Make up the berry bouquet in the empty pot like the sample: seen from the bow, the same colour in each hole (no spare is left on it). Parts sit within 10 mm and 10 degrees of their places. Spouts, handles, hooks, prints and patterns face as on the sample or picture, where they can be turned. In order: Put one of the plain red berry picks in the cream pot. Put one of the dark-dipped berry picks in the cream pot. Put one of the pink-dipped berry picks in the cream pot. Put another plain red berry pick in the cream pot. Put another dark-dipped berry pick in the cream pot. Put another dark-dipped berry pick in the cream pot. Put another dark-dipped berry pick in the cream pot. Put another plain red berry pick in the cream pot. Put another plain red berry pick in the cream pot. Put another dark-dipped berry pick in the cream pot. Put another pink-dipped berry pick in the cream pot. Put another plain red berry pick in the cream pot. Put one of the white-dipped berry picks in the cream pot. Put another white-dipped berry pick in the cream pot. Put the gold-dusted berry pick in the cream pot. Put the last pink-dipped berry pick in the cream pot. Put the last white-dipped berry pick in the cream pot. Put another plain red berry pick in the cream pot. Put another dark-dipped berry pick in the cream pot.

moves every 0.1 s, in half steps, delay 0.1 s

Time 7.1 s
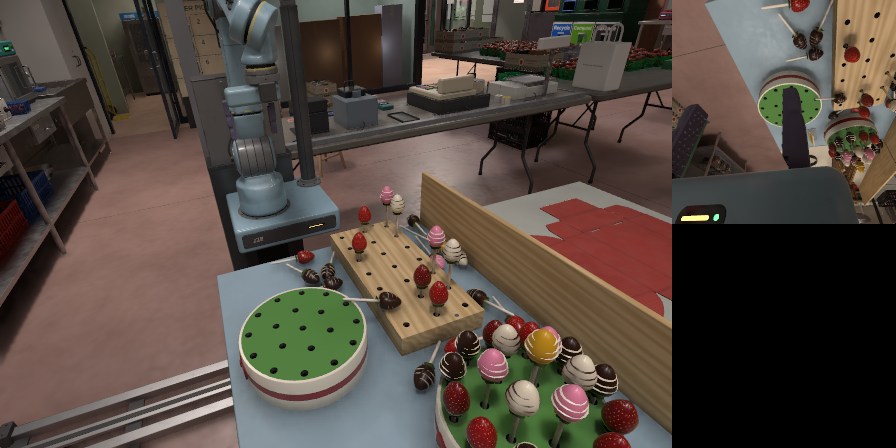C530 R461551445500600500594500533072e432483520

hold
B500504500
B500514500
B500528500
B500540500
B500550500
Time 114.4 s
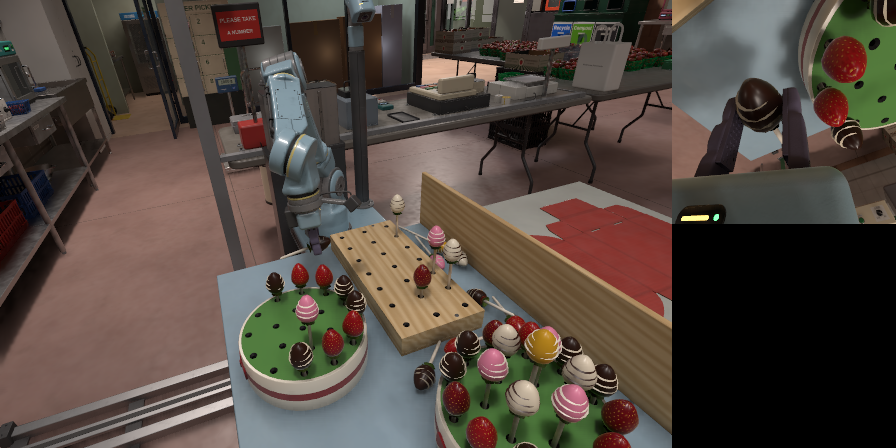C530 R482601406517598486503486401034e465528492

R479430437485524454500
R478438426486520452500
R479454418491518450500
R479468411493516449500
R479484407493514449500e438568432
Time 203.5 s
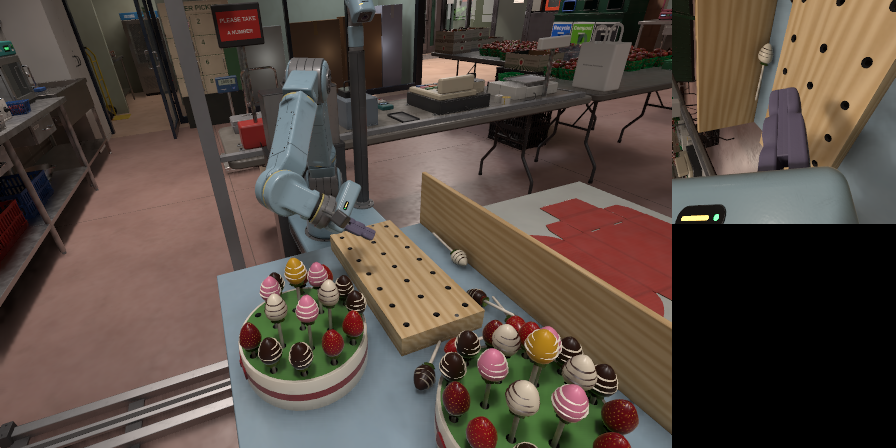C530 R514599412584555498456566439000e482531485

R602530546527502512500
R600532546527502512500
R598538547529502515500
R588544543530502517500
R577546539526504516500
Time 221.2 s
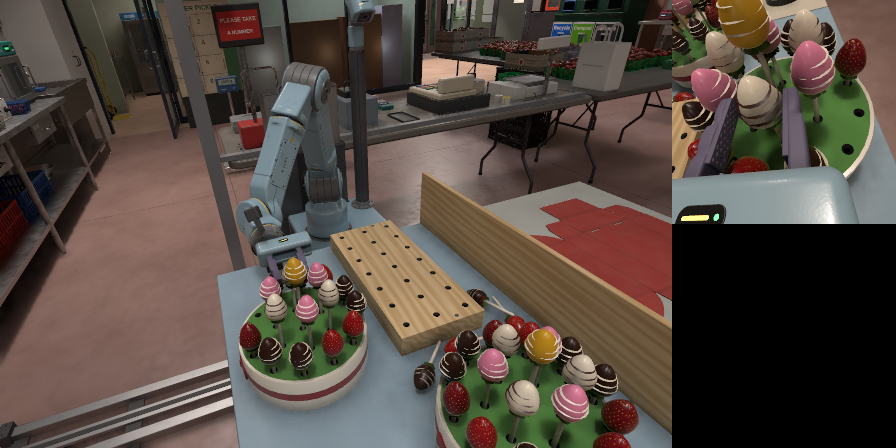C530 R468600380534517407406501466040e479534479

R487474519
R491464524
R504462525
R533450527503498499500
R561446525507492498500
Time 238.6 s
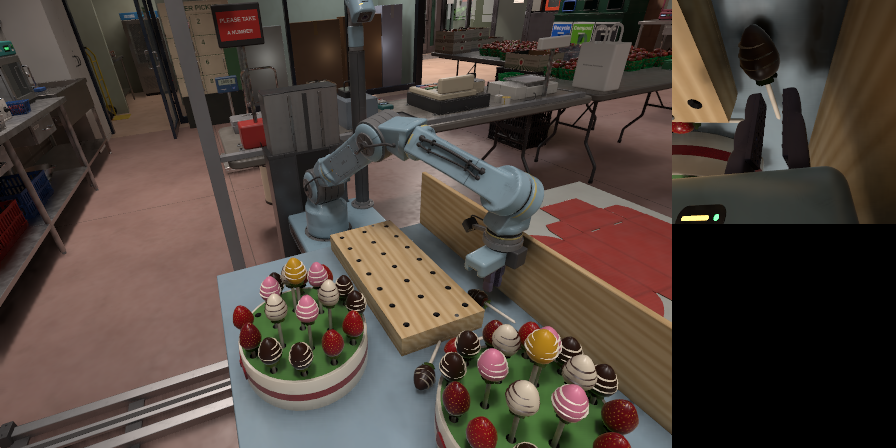C530 R570624396499600500584501554016e521561461

R498536482
R500536489
R500528496
R497518497
R492508497
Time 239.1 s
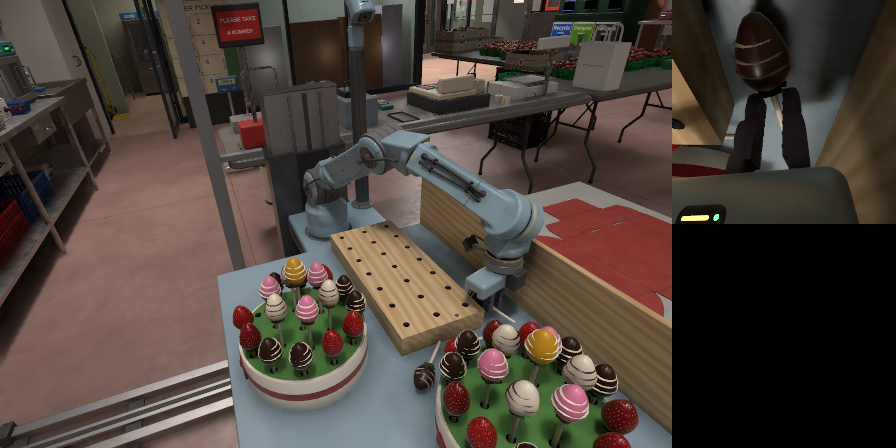C530 R570633392499600500584500554016e522567457

hold
hold
hold
R501500498500498500491
hold
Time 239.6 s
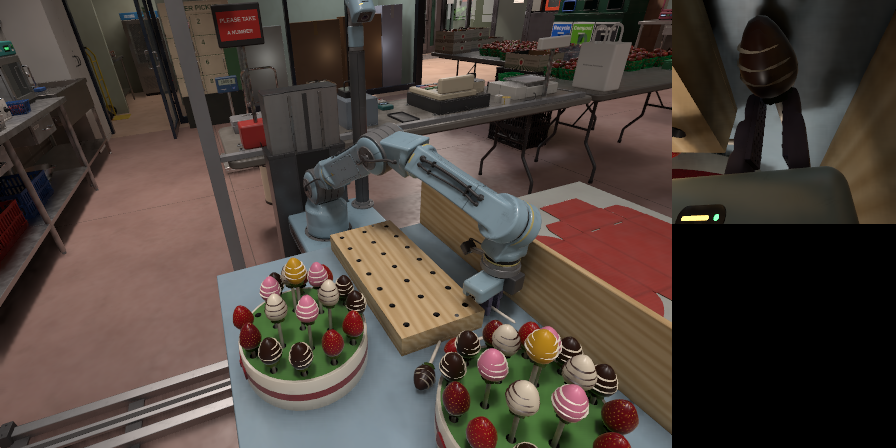C530 R569634392499600500584500554016e522567457

R500502500
hold
hold
hold
R500482500501502498500
R499460502501504498500
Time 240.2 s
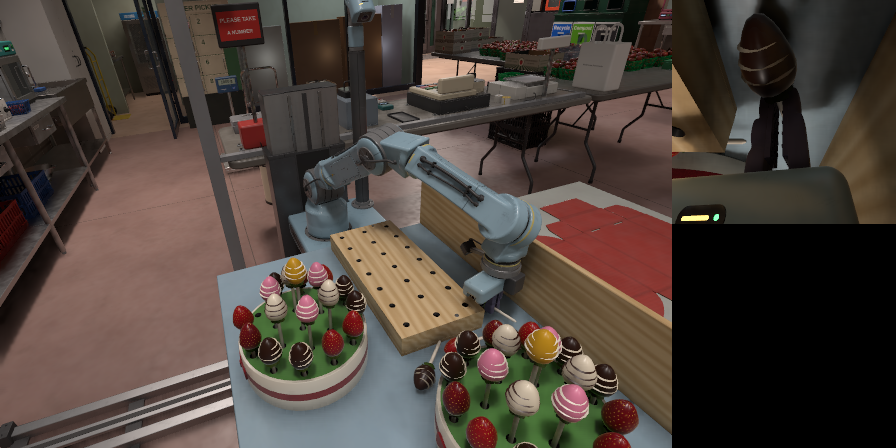C530 R569634392500600500584500555005e522567457

R494434504506512496500
R489416507512522492500
R483404506516530487500
R478398507518538481500
R472402507515540478500
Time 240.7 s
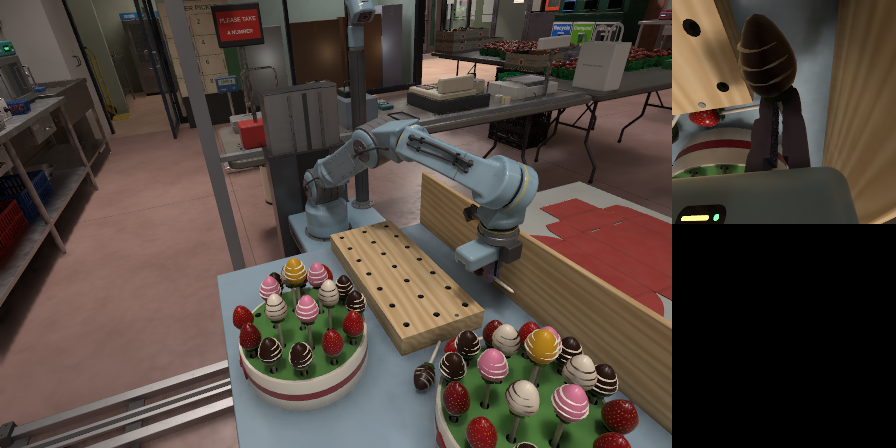C530 R566613393509599508592489537005e519563458

R464404506512540474500
R457406506510540472500
R452414504510538472500
R444420503509536471500
R437426502507536469500
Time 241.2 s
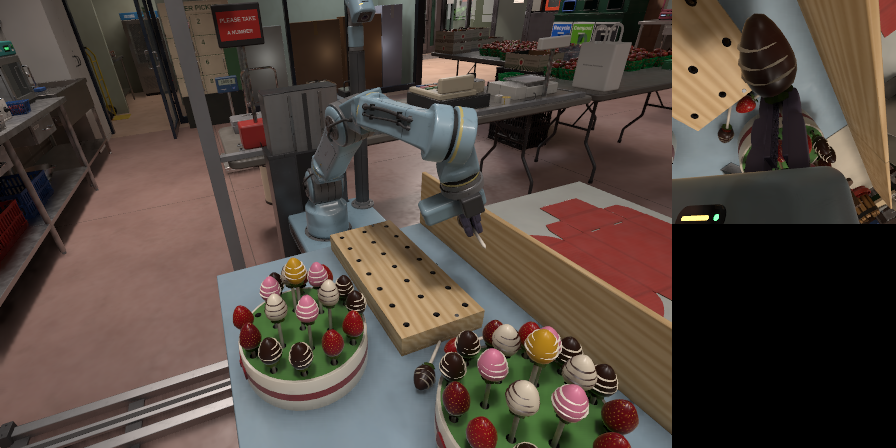C530 R555587394537592510593463499005e504551463

R429432502508534467500
R423440499510530467500
R417450495512528468500
R411454493512528468500
R409462492514524469500e431486519
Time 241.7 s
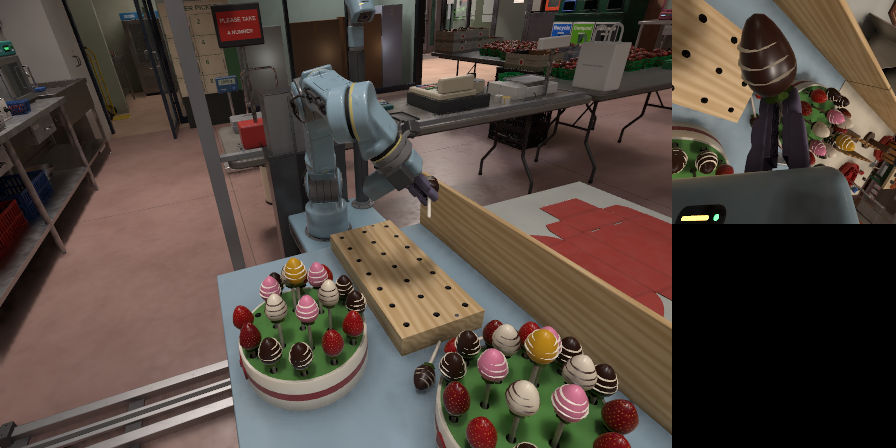C530 R533570394565576501572438468005e484539473

R405468493516522468500
R397474490518520468500
R400482489521516472500
R396492487525514473500
R398498488527514474500
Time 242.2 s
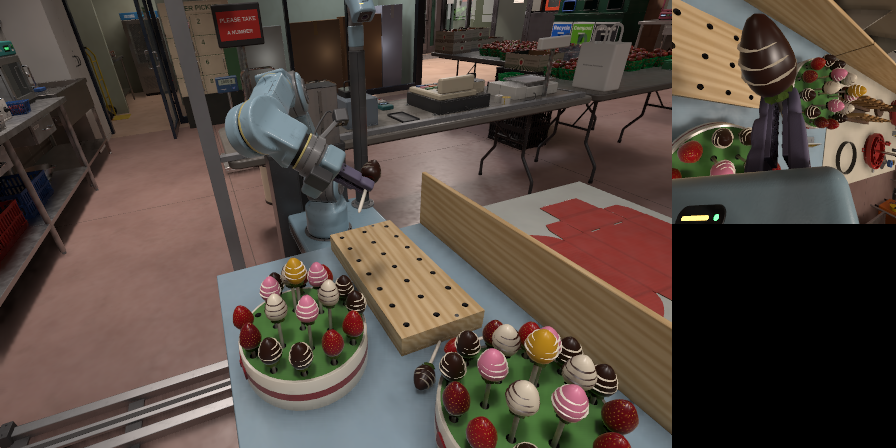C530 R505563391584554498543429444005e467538475

R400506487532512476500
R399514486537510475500
R404522484539510476500
R409528486540512479500
R416540486544512480500
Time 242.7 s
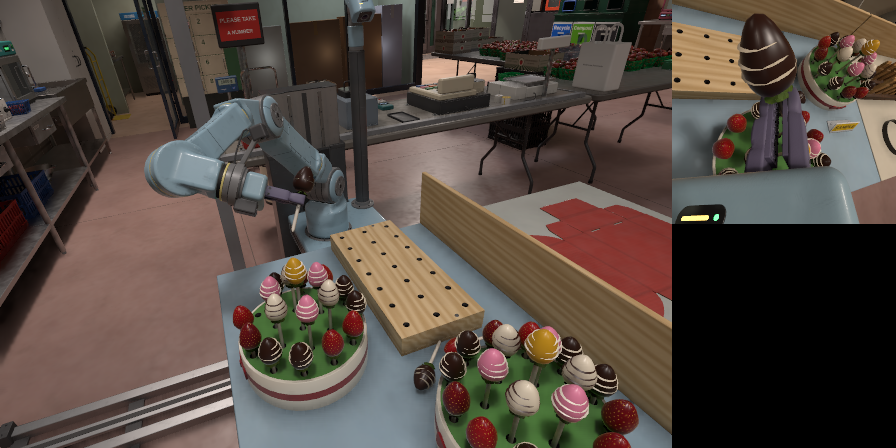C530 R478566388595532501520445419005e451548468

R422550486546514481500
R436560483544516480500
R446566484542518477500
R459576483539520476500
R468582482534524476500
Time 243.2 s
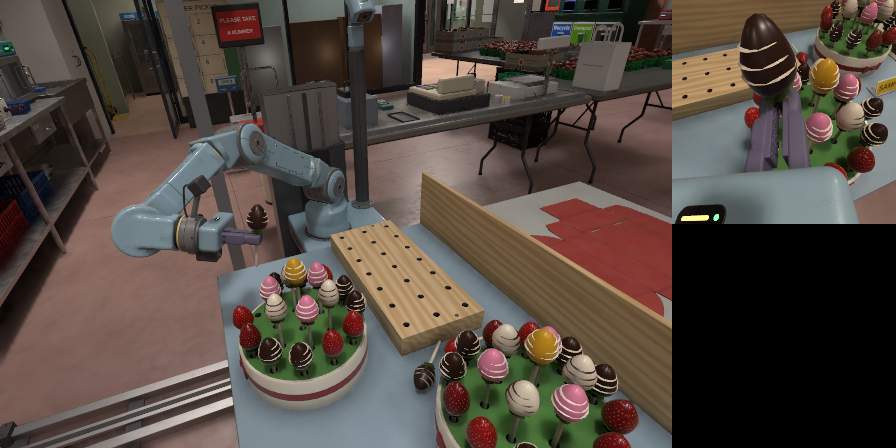C530 R459582384599512496498481402005e439561462

R479582482525520479500
R488576485516516485500
R494562487507510492500
R498540493
R499522497500500500500
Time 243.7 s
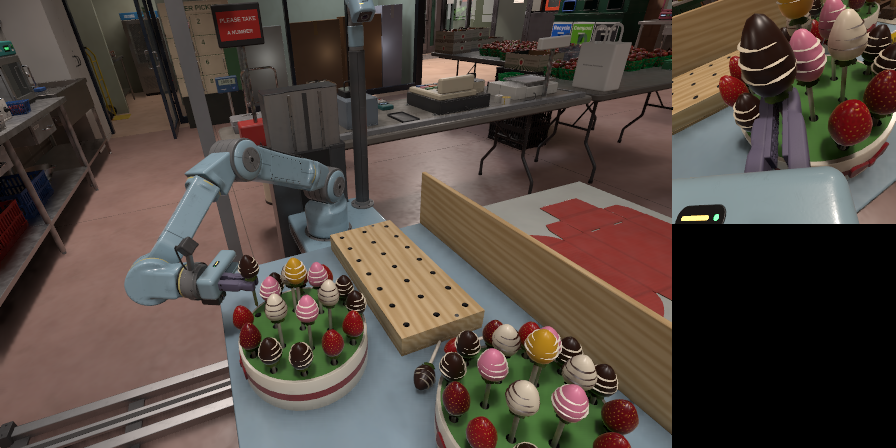C530 R455602380598500483483499402005e435568459

hold
hold
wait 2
R500504500502500501500
R498508499504500501500
R498510499
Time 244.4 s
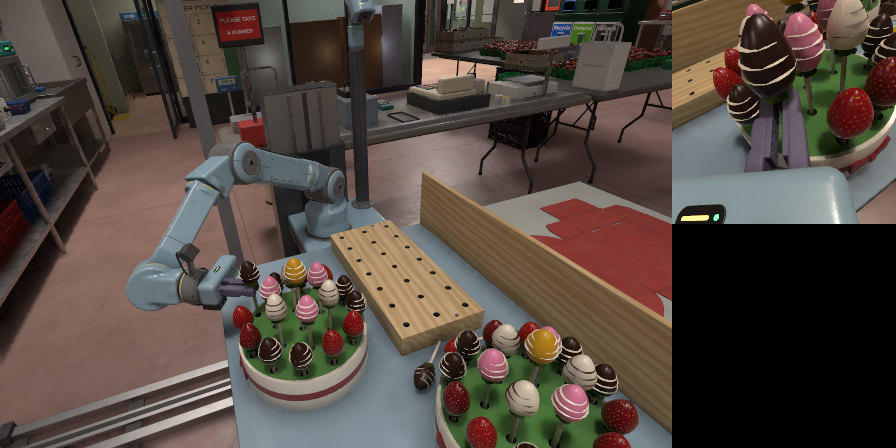C530 R455604380598500483483500402005e435570458

R500510500
R500512500
R500512500
R500512500
R500512500
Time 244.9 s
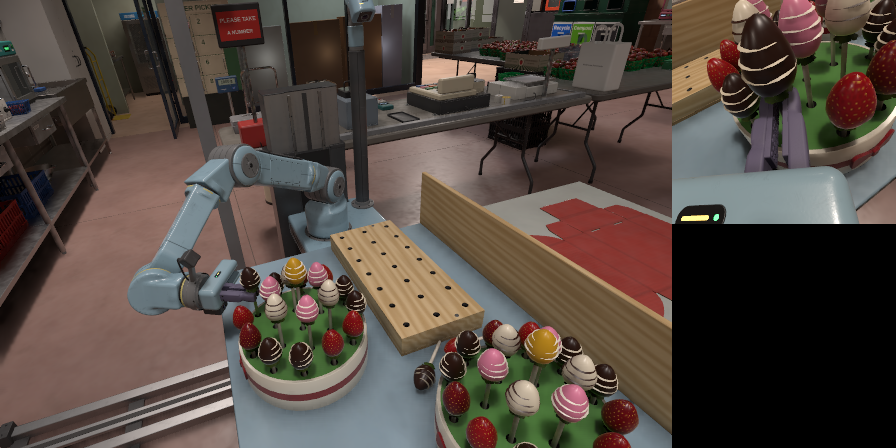C530 R455607380598501483483501402005e434571457

R500512500
R500510500
R500510500
R500512500
R500512500
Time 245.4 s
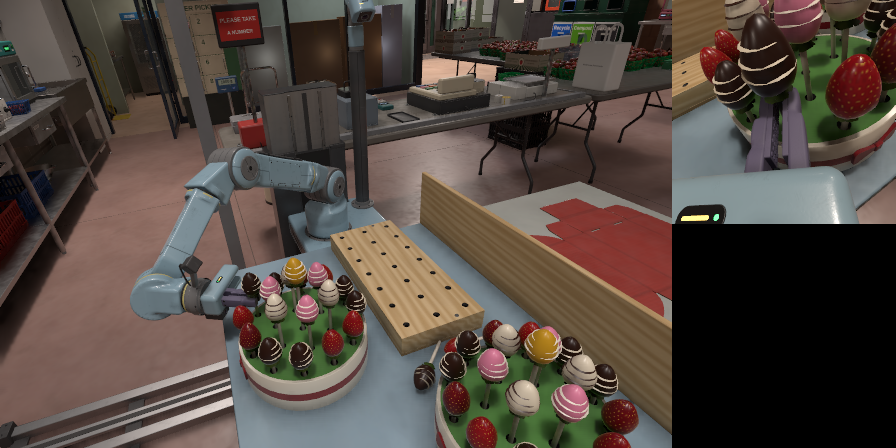C530 R455610380598501483483501402005e434573457

R500510500
R500510500
R500512500
R500512500
R500510500
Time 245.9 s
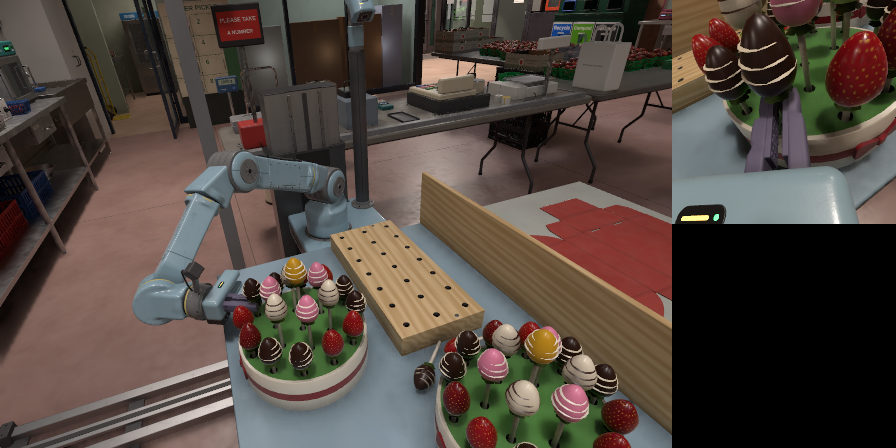C530 R455613380598501483483501402005e433575456

R500510500
R500512500
R500512500
R500508500
hold
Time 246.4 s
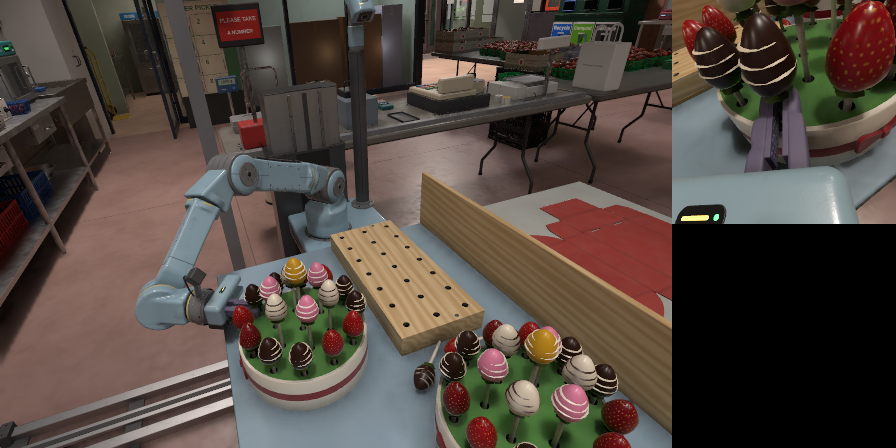C530 R455616380598501483483501402005e433576455

hold
R500500500500500500514
hold
hold
hold
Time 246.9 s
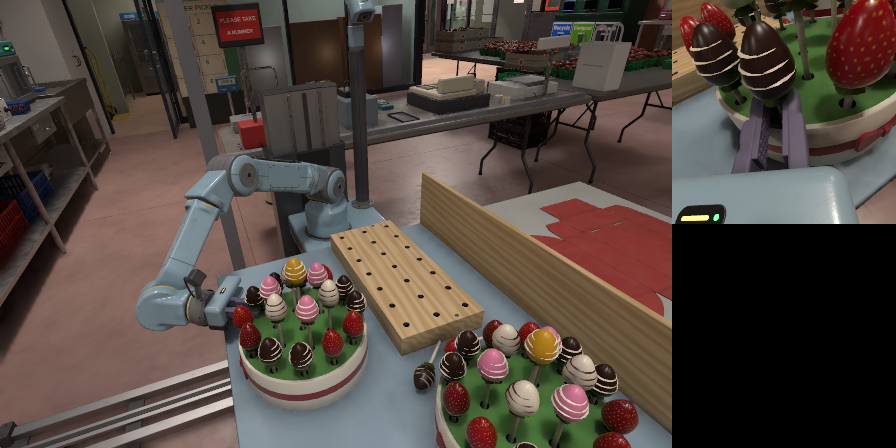C530 R455617380598501483483501402018e433576455

hold
hold
R487498495
R473496492
R461494501
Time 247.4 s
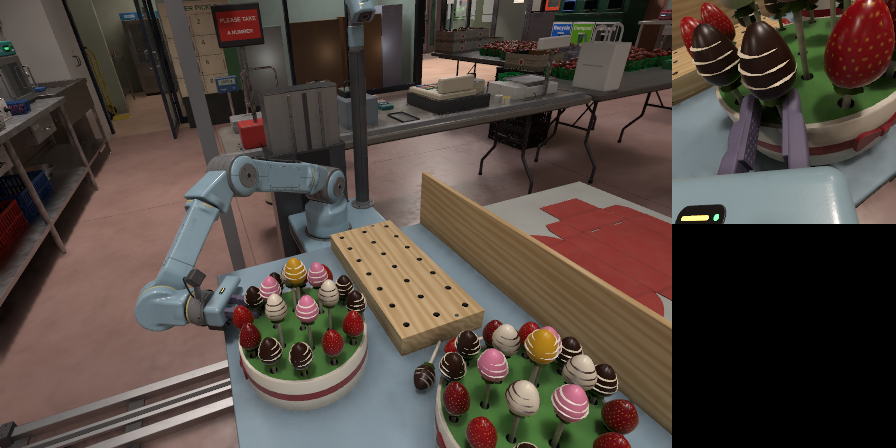C530 R454616380598501483483501402020e432577455

R457488512
R462478533
R475468550498500499540
R479452569498500499540
R477446579500500500540
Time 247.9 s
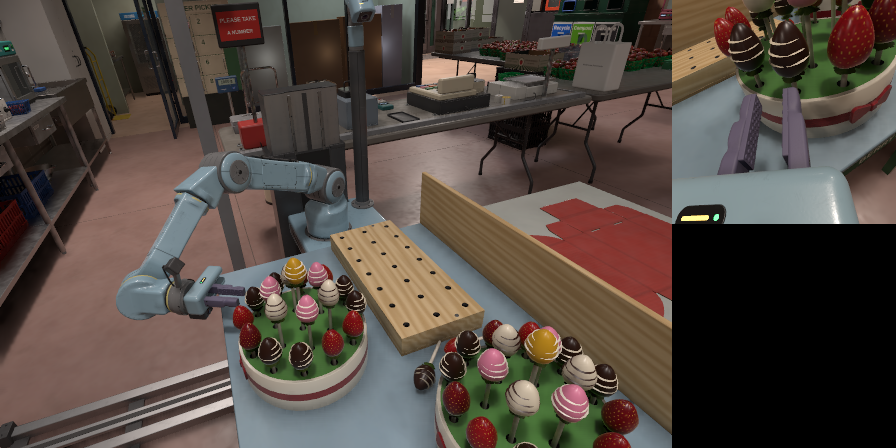C530 R444611386598500482482501402020e427574460

R476444576502500501540
R479452563502500501532
R483464545
R487476529
R493488514
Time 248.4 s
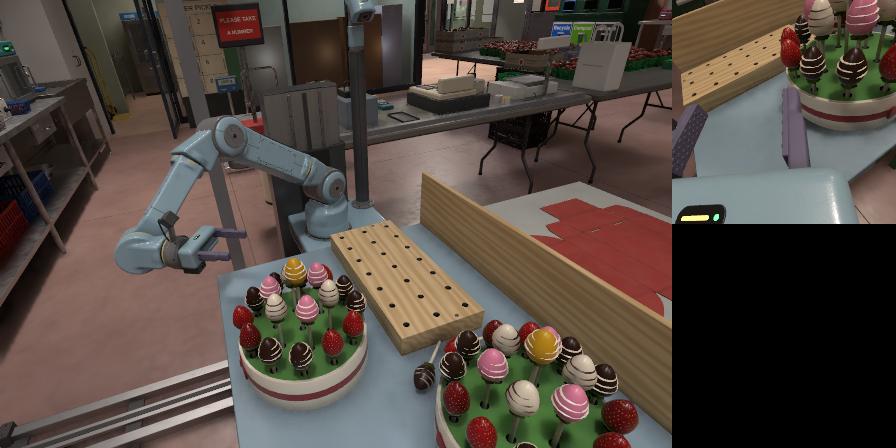C530 R438598404598501482482501402072e425558475

hold
R500500500
hold
hold
hold
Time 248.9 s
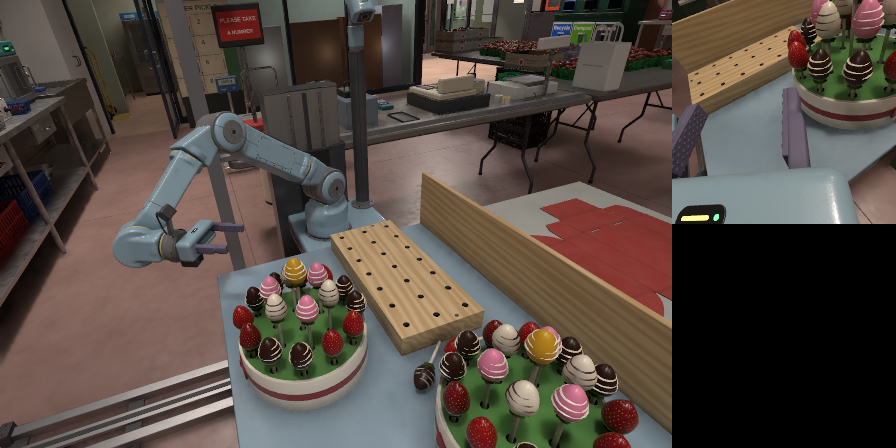C530 R437597406598501482482501402072e424557477

hold
hold
hold
hold
hold
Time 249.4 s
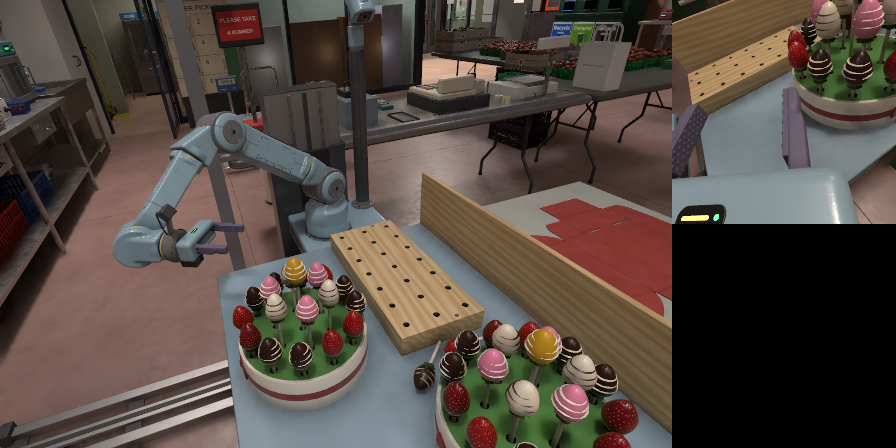C530 R438597406598501482482501402072e424557477

done
